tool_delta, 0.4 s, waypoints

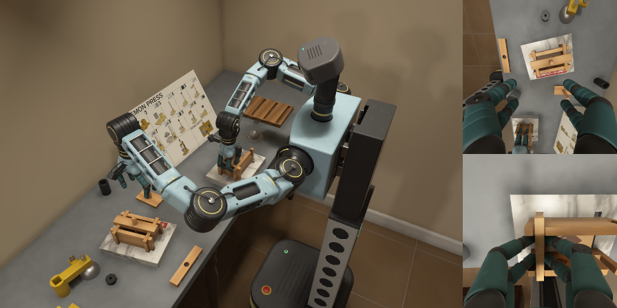R -23 1036 1076, 1 100 1, 50 -2 87, 10, tips 18 -13 130, 19 13 131, -19 13 131, -19 -13 131. L -291 831 782, 0 100 0, -87 0 49, 70, tips 19 43 131, 19 -43 131, -19 -43 131, -19 43 131. Base. Camera 1113, -1 67 74, 100 1 0

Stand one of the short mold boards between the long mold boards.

R500500501500500500518t500491500i500509500m500510500r500490500 L500500500500500500499t500500500m500500500r500500500 B500500500
